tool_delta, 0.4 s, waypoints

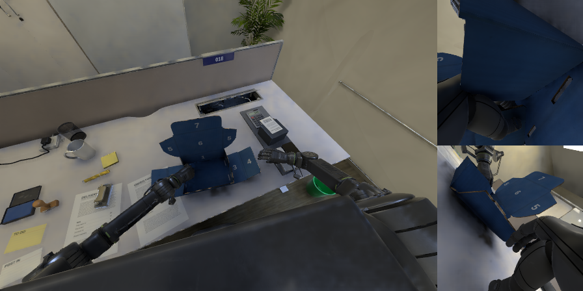R 237 681 363, -52 79 32, -82 -57 9, 50, tips 13 8 105, 18 70 105, 4 71 105, -11 71 102, -23 73 91. L -161 692 302, -25 73 64, -93 0 -36, 0, tips 11 -31 104, 18 -43 106, 4 -43 104, -10 -41 102, -23 -41 91. Base. Camera 1458, 0 83 55, 100 0 0

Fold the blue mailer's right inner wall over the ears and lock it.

R522558495493501500501t500500500i500500500m500501500r500500500l500500500 L503497508501496500500t504486495i499510496m500502499r500502500l500500500 B500500500
